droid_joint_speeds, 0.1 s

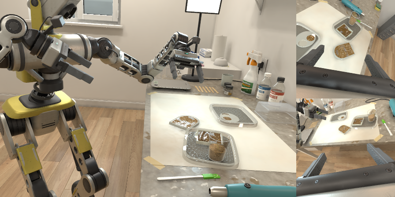R joints 61 36 -32 137 -101 79 29, 354 -20 217, 35 78 -52, 87 -48 -13, 110. L joints 8 58 31 113 -90 87 -7, 430 383 158, 65 -45 -61, -45 -88 16, 110. Torso joints 256. Camera 948 -366 381, -66 67 -34, 70 71 6

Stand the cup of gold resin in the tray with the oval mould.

[-0.01, 0.01, 0.00, 0.01, 0.00, -0.01, 0.00, 0.00, 0.67, -0.11, -0.88, -0.19, -0.40, -0.08, 0.03, 0.00, 0.003]
